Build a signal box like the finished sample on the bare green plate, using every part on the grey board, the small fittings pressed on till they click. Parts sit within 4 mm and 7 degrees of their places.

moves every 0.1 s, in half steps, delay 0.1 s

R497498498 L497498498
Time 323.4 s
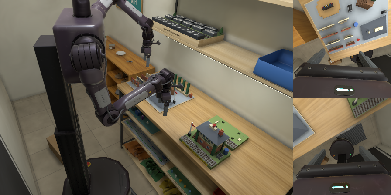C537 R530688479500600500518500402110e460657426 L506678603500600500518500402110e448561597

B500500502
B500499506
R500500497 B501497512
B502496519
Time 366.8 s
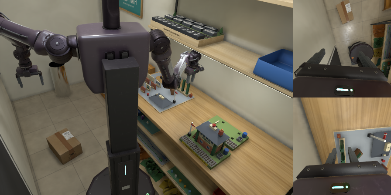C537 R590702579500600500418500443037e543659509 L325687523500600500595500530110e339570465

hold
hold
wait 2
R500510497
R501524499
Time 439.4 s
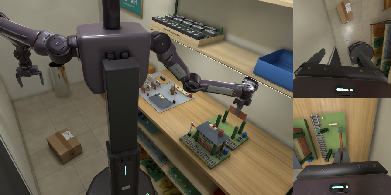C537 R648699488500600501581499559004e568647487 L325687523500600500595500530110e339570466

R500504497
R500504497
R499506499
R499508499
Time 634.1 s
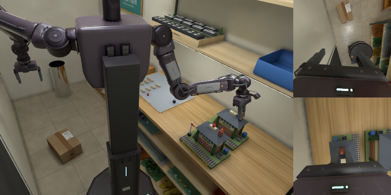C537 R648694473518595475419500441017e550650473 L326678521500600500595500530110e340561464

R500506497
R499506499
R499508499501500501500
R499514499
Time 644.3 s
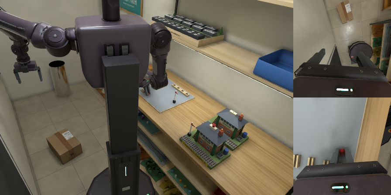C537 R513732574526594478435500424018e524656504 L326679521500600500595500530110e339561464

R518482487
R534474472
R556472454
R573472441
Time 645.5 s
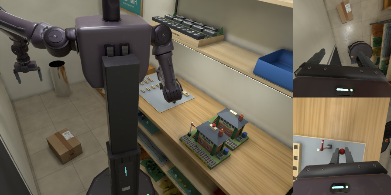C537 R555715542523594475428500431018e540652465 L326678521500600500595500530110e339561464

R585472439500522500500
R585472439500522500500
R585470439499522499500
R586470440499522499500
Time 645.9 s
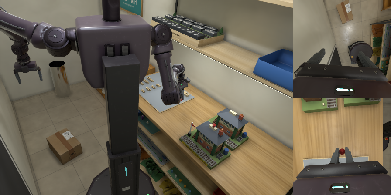C537 R574709528518594472417499444018e536651459 L326678521500600500595500530110e340561464

R586472440499522499500
R586470440499524499500
R586470440500524500500
R587470442500522500500
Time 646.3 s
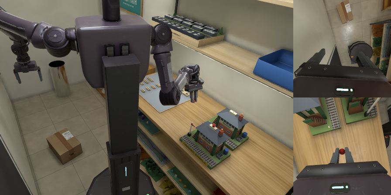C537 R592702515513594469408500460018e535652460 L326678521500600500595500530110e340561464

R586470440499522499500
R587470442499522499500
R586470440500522500500
R586470440500520500500
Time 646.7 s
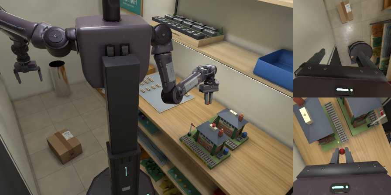C537 R612695502507594467403499476018e542651464 L326678521500600500595500530110e339561464

R587470442499520499500
R585474444499516499500
R579482447
R564490455
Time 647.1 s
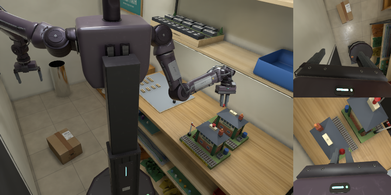C537 R630690490503594466401499490018e552648469 L326678521500600500595500530110e340561464

R547494468
R529496479
R518498487
R509498492
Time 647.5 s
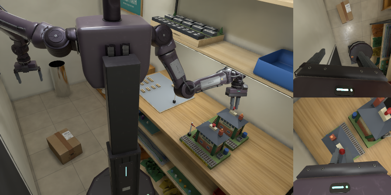C537 R639689484503594466401499489018e556646470 L326678521500600500595500530110e340561464

hold
hold
R500500497
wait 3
R497500497
hold
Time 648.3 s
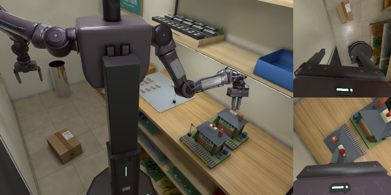C537 R640688483503594466401500489018e556646470 L326678521500600500595500530110e340561464

hold
hold
R500502500501500499500
R500504500
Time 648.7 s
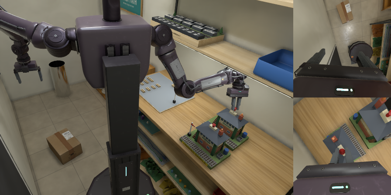C537 R640689483504594466401500489018e555646470 L326678521500600500595500530110e340561464

R499506499
hold
R500502497
hold
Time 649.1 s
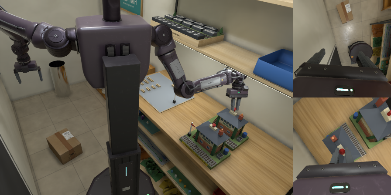C537 R640690483504594466401500489018e555647470 L326678521500600500595500530110e340561464

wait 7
R501504499
R501506499501500501500
R500506500
R500504500
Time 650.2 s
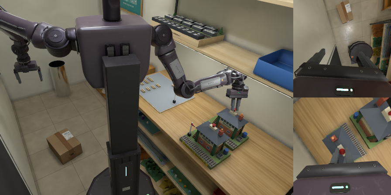C537 R640691483503594467401500489018e555647471 L326678521500600500595500530110e340561464

R500506497
R500506497
R499508499
R499512499
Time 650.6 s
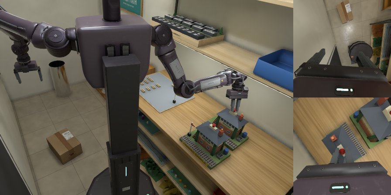C537 R640692483503594467401500489018e555647472 L326678521500600500595500530110e340561464

R500514497
R500518497
R500522497
R500526497
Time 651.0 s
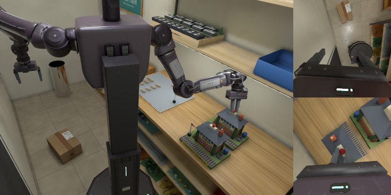C537 R640693483504594466401501489018e555647472 L325679521500600500595500530110e340561464

R500526497
R500526497500500503500
R500518497
R500510497
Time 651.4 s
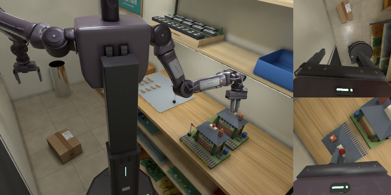C537 R640693484504594466401501489018e555647472 L325679521500600500595500530110e340561464

R500506497
R500502497
hold
hold
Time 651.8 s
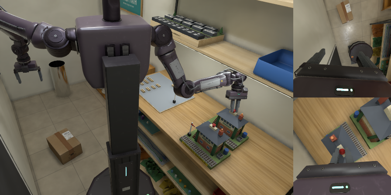C537 R640693484503594466401500489018e555647472 L326678521500600500595500530110e340561464

hold
R500500497500500500506
R500498497
R501496499
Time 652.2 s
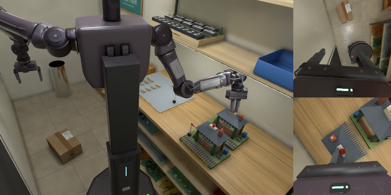C537 R640693483503594466401500489018e555647471 L326678521500600500595500530110e340561464

hold
hold
hold
hold
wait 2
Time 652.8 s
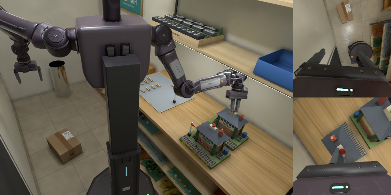C537 R640693483503594466401500489018e555647471 L326678521500600500595500530110e340561464

hold
hold
R499500499
R499502499
hold
hold
R500500497500500500523
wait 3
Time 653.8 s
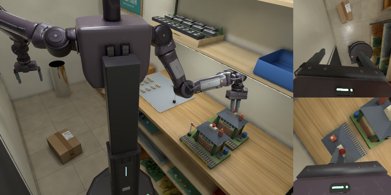C537 R640693483504594466401500489018e555647472 L326678521500600500595500530110e340561464

hold
hold
R500500500
R497496511
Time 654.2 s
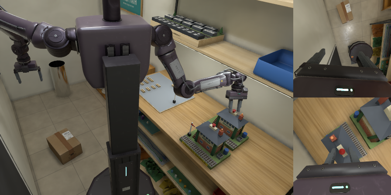C537 R640693483503594466401500489041e555647472 L326678521500600500595500530110e340561464

R490492525
R478496547
R463502564501498501500
R449508571507492502500
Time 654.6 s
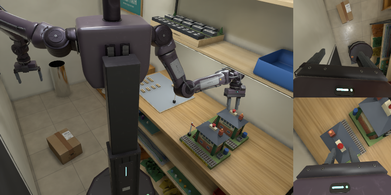C537 R636692492504594466401500489041e554648473 L326678521500600500595500530110e340561464

R436510572511486500500
R423512567515480502500
R418514562518476505500
R417514557518474505500
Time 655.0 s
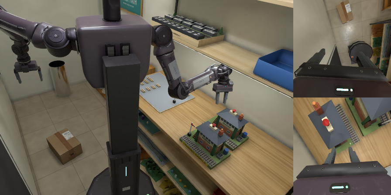C537 R619695509506597477403500474041e543653473 L326678521500600500595500530110e340561464

R415512556517476506500e428522507
R414512554514478506500
R414514554514478506500
R415514556514480506500
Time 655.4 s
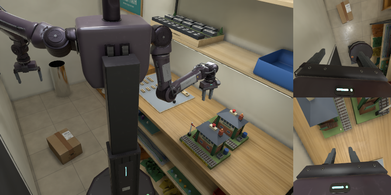C537 R602698520506599488409500459041e528657474 L326678521500600500595500530110e340561464

R415512559512480508500
R417512560512480508500
R421512562512484508500
R424512565507490505500
